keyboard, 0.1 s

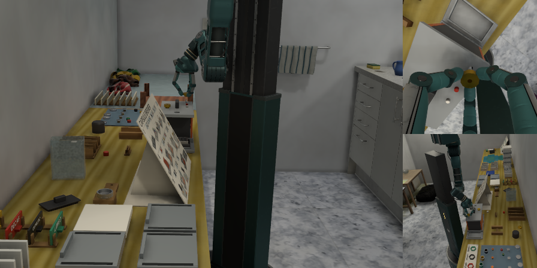R -53 418 2128, -1 100 0, 100 0 10, 22, tips 0 -20 152, 17 10 152, -16 9 152. Base. Camera 620, 1 27 96, 100 -3 0

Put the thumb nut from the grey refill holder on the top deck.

> f2 x14
